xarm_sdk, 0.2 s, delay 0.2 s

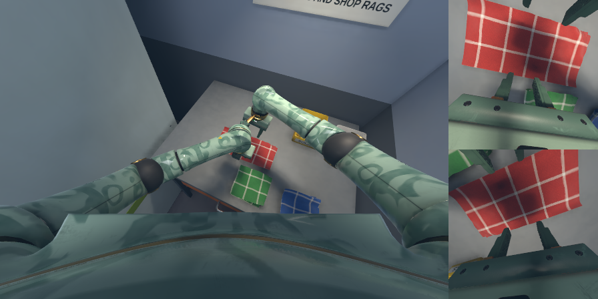R 530 -137 883, 3 3 -100, 53 84 4, 54. L 426 -74 859, 26 -13 -96, -43 -90 0, 41. Base. Head 0 60. Camera 103 0 1459, 50 0 -87, 0 -100 0
right.set_servo_cartesian([530.1, -136.6, 882.7, 177.9, 0.7, 147.7])
right.set_gripper_position(421)
left.set_servo_cartesian([426.1, -74.4, 859.2, 179.7, -16.8, -25.7])
left.set_gripper_position(313)
base.move(0.0, 0.0, 0.0)
head.move(0.0, 60.1)

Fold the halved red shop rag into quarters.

right.set_servo_cartesian([529.6, -136.9, 864.8, 177.9, 0.7, 147.7])
left.set_servo_cartesian([426.0, -75.0, 842.0, 179.7, -16.8, -25.7])
